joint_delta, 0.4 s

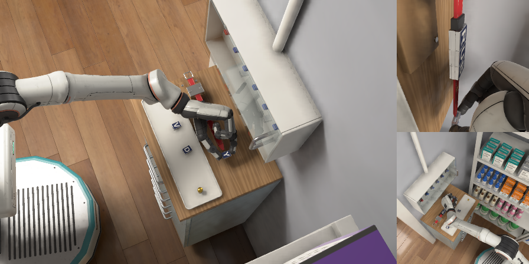R joints -13 40 85 99 -49 -118, 847 -35 60, 23 -83 -51, 97 25 3, 11, tips 21 44 176, 22 88 178, 10 63 90, -14 61 80, -32 59 73. Torso joints 577. Base. Camera 652 -423 1361, 9 33 -94, 99 -16 4

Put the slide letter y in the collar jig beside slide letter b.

R492498504501497503489t501506499i501494498m500500500r500500500l501500500 B500500500
